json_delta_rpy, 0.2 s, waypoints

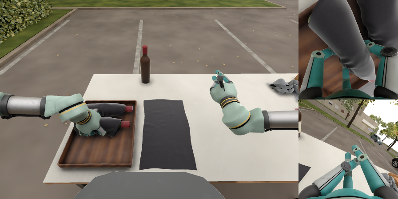R 616 -286 1030, 100 1 0, 1 -100 0, 30, tips 0 34 129, 13 12 156, -15 8 156. L 464 238 852, 31 0 -95, 95 1 31, 52, tips 0 50 146, 17 -20 144, -16 -20 144. Base. Head 0 45. Camera 108 0 1396, 70 0 -71, 0 -100 0

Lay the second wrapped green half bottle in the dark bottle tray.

{"right": {"position": {"x": -0.2, "y": 0.0, "z": 0.2}, "rotation": {"roll": 0.1, "pitch": 0.0, "yaw": 0.0}, "index": {"index_x": 0.6, "index_y": 0.1, "index_z": -0.3}, "middle": {"middle_x": 0.0, "middle_y": -0.1, "middle_z": 0.0}}, "left": {"position": {"x": -4.9, "y": 0.0, "z": 1.7}, "rotation": {"roll": 0.0, "pitch": -0.1, "yaw": -0.1}, "grip": 0.26, "thumb": {"thumb_x": 0.0, "thumb_y": -22.0, "thumb_z": -3.5}, "index": {"index_x": -5.9, "index_y": 14.0, "index_z": -4.6}, "middle": {"middle_x": 7.0, "middle_y": 15.1, "middle_z": -5.1}}, "base": {"forward": 0.0, "left": 0.1, "turn_left": 0.0}, "head": {"pan": 0.1, "tilt": 0.0}}
